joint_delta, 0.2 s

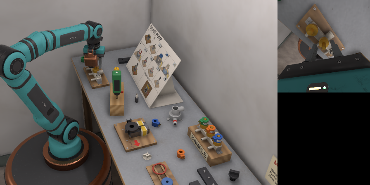R joints -10 -28 131 0 76 153, 362 53 78, 0 0 -100, 61 -80 0, 45. Camera -685 -1194 1112, 60 53 -60, 67 -74 2

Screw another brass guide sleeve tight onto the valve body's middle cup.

R501500505500495175500
